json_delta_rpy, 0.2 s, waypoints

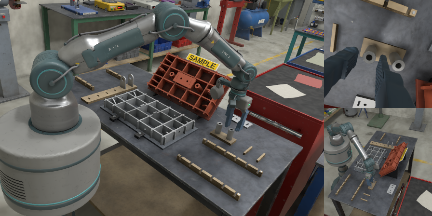R 528 -496 77, 0 0 -100, 25 97 0, 36. Base. Camera -545 -656 692, 80 36 -49, 47 -88 12

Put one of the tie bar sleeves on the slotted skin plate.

{"arm": {"position": {"x": -0.9, "y": -1.9, "z": -15.6}, "rotation": {"roll": 0.3, "pitch": -0.4, "yaw": -0.5}}, "base": {"forward": 0.1, "left": 0.2, "turn_left": 0.0}}
